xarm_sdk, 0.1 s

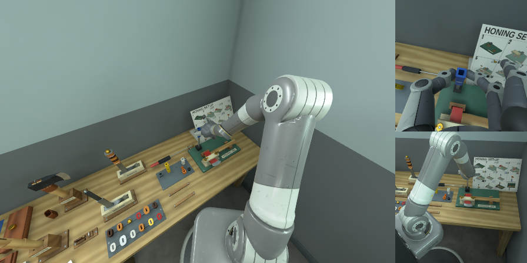R 657 218 252, 56 55 -62, 73 -69 4, 17, tips 0 -21 174, 30 96 176, 0 19 177, -30 94 176. Base. Camera 19 165 917, 68 7 -73, 10 -99 0
arm.set_servo_cartesian([657.0, 218.3, 252.1, 176.1, -51.5, 49.8])
arm.set_gripper_position(93)
arm.move_thumb(0.0, -21.3, 174.4)
arm.move_index(30.3, 95.7, 176.2)
arm.move_middle(0.0, 18.6, 177.4)
arm.move_ring(-30.3, 94.2, 175.9)
base.move(0.0, 0.0, 0.0)

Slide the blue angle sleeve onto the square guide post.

arm.set_servo_cartesian([656.8, 218.3, 228.5, 176.1, -51.5, 49.7])
arm.set_gripper_position(12)
arm.move_thumb(0.0, -7.5, 168.8)
arm.move_index(30.3, 95.6, 176.3)
arm.move_middle(0.0, -5.9, 166.1)
arm.move_ring(-30.3, 94.3, 175.8)
